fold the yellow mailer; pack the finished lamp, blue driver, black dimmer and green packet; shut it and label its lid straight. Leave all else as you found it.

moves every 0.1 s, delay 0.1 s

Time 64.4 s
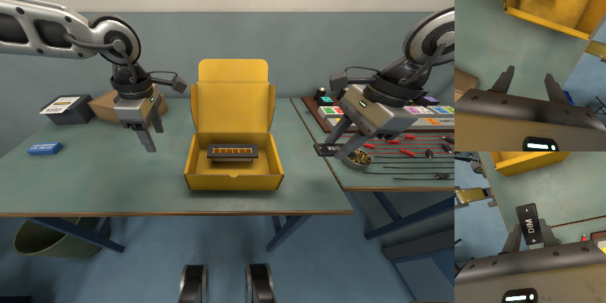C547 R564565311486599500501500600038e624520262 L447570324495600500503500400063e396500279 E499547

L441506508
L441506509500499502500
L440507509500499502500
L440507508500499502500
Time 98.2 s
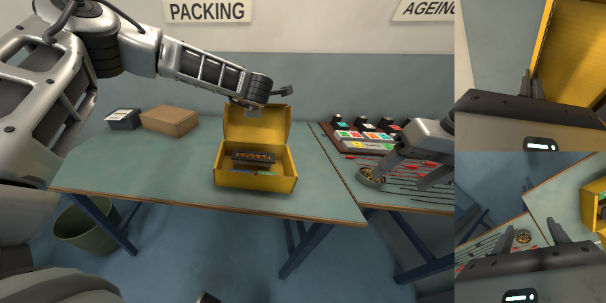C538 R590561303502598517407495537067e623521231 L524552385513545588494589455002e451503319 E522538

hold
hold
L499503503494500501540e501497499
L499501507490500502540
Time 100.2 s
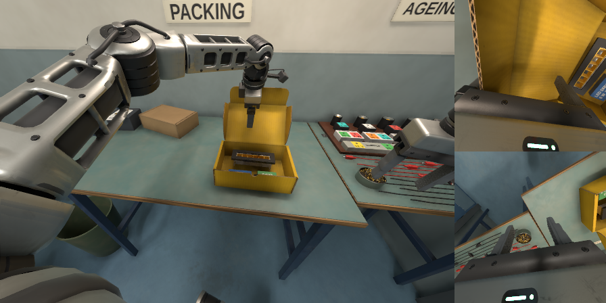C538 R590562303502598517407495537067e623521231 L523562383506592538487538409108e461510321 E522538

L497486478497499501500
L495475469492500501500
L495472464490500501500
L494475461490500501500e490481493
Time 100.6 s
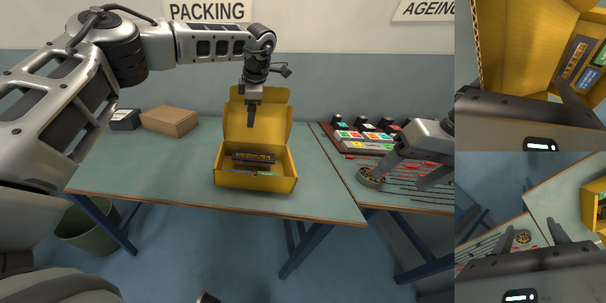C538 R590562303502598517407495537067e623521231 L522554371505595530487530406108e456504319 E522538

L494481459490500502500
L494486457490500502500
L494492456490500501500
L494496457490500501500
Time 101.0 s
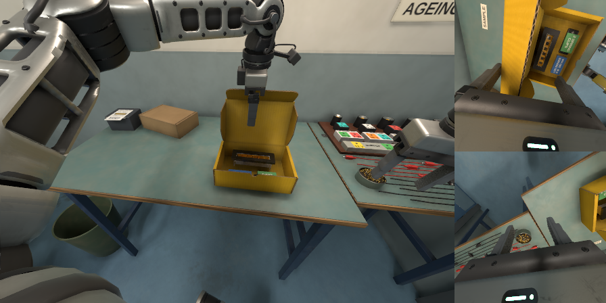C538 R590562303502598517407495537067e623521231 L519547355503598518486518403108e452499317 E522538

L494501459490500502500
L495505462490500502500
L496510465490500501500
L496514468490500501472
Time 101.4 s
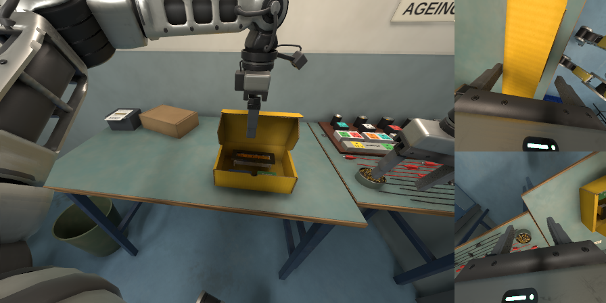C538 R590562303502598517407495537067e623521231 L517549335500600502486502401108e447498317 E522538

L497517477489500501500e498506503
L498517487489500501474
L500513496493500501500
L501509502499500501505
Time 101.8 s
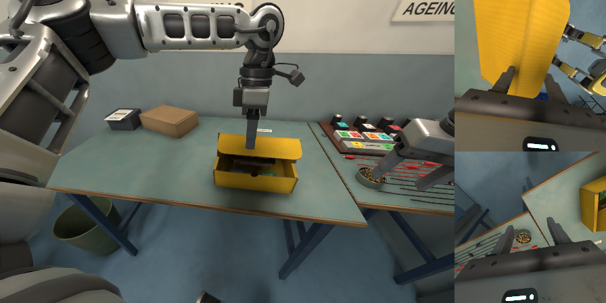C538 R590562303502598517407495537067e623521231 L516555329499599488486488402062e446502318 E522538

L501510504506500499500
L501514506512500498510
L500516509512500498500
L501516511509500499500
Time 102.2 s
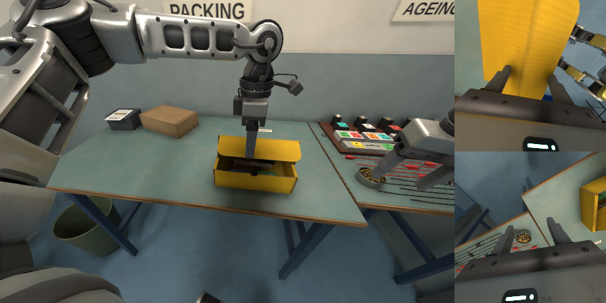C538 R590562303502598517407495537067e623521231 L516560331500600500486500401077e445502318 E522538

L501516512508500499500
L502516513508500499500
L502516513508500499500
L501515512508500499500
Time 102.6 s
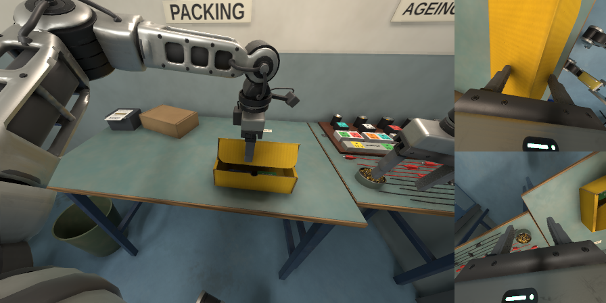C538 R590562303502598517407495537067e623521231 L517567336502599513486513402077e445503319 E522538

L501514508507500499500
L500514503506500499500
L500513500504500499500
L499511499
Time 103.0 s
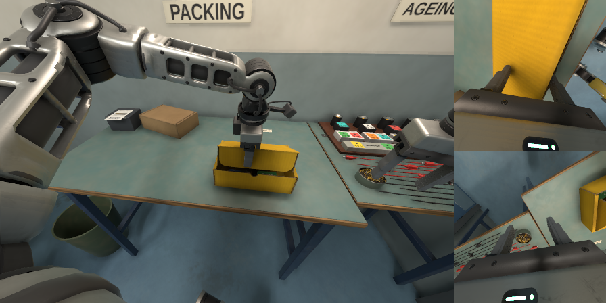C538 R590562303502598517407495537067e623521231 L517573338503598521486521403077e445504320 E522538

L499509499497500501500
L500508499493500501500
L500506500494500501500
hold
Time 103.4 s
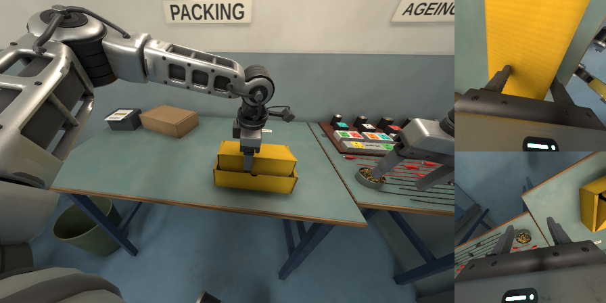C538 R590562303502598517407495537067e624521231 L517575337503598517486517403077e445506320 E522538

hold
L500503501498500500500
L500503500497500500506
L499506496492500501500
L499507493488500502508
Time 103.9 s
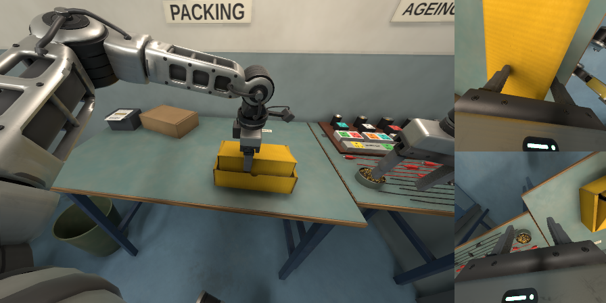C538 R590562303502598517407495537067e623521231 L517575337503599516486516402084e445506321 E522538

L499510490489500502500
L499510491493500501500e502503501
L499507493
hold
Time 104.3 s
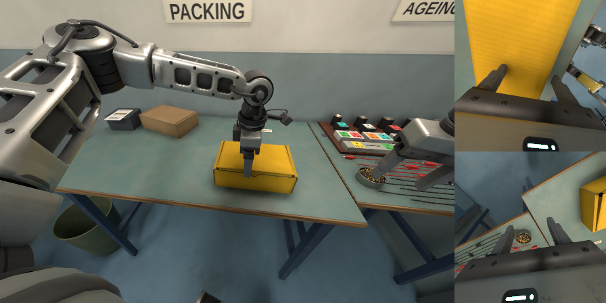C538 R590562303502598517407495537067e623521231 L516579334501600504486504401092e446509321 E522538

hold
hold
L496477501503500500484
L488456504507499500469
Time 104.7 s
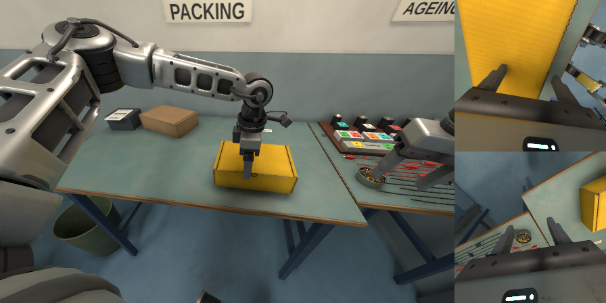C538 R590562303502598517407495537067e623521231 L516578333500600503486503401091e446509321 E522538

L471464513510499499500
L455486521510499500484
L447499526510499500500
L445501526510499500485e450507485
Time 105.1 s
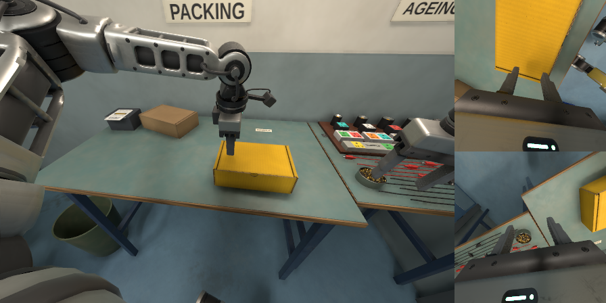C538 R590562303502598517407495537067e623521231 L501566340501598518488518402045e433503317 E522538

R500500500 L445502525510499499500e451509481
L446502525510499499500
L446503526510499500500
L446502526510499500500
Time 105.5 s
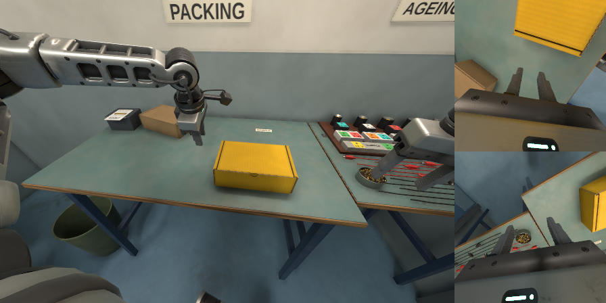C538 R590562303502598517407495537067e623521231 L477567352502594533489533406030e411508309 E522538

L446502526510499500500
L446502526511499500500
L446503525511499499500
L446502525510499499500
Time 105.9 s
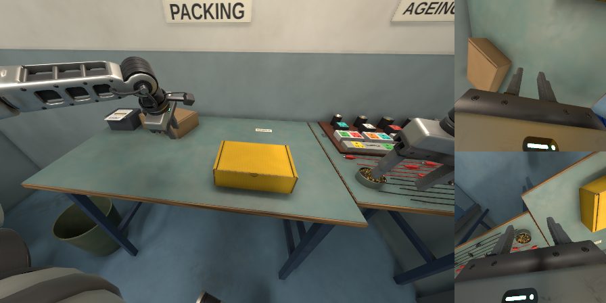C538 R590562303502598517407495537067e623521231 L451568364503587549491550414030e391523295 E522538

L446502526510499500500
L446502526511499500500
L446502526511499499500
L446502526510499499500
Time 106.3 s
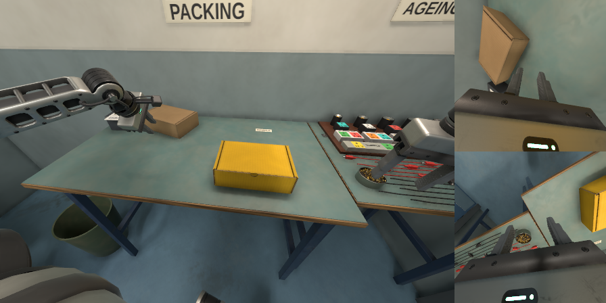C538 R590562303502598517407495537067e623521231 L430569374503579561492561421030e384531286 E522538

L446503526510499499500
L446502525511499499500e496512487
L446502525511499499500
L446501526511499499500
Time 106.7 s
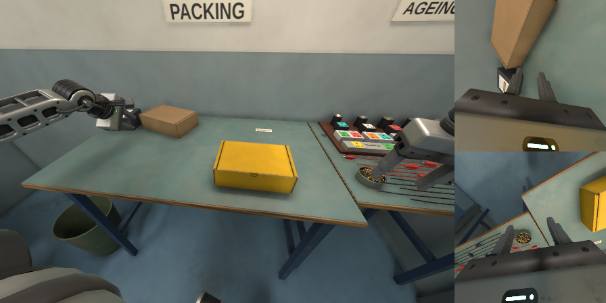C538 R590561303502598517407495537067e623521231 L406570386504569572495572431030e381537278 E522538

L446502526510499499500
L448503525510499499500
L457502521509500499500
L466501517507500499500
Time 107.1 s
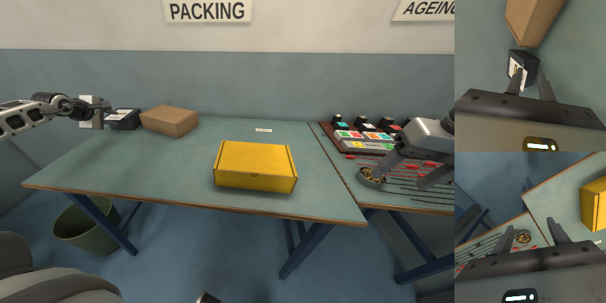C538 R590561303502598517407495537067e623521231 L381571398504556583497583444030e382536280 E522538

L470500515506499499500
L474501513505499500500
L483500508
L493500504
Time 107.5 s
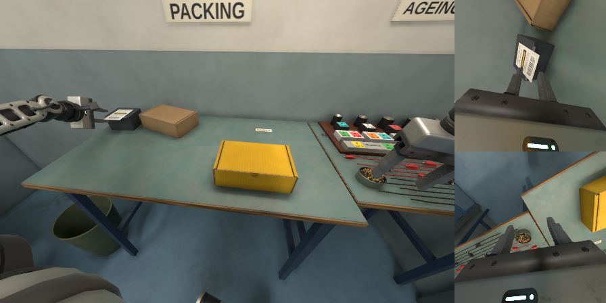C538 R590561303502598517407495537067e623521231 L370571403504550586498586450030e384533285 E522538

L498500502
hold
hold
hold
L503510507
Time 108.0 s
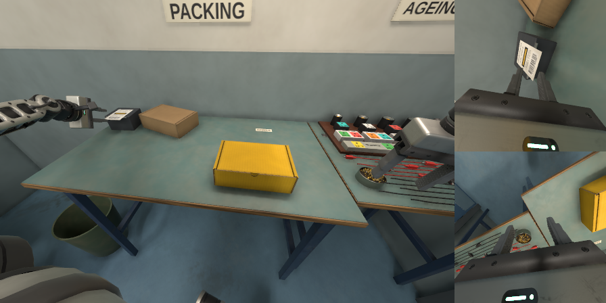C538 R590561303502598517407495537067e623521231 L369571403504550586498587450030e385533287 E522538

L504519514
L504516519
L502507520
L502500514
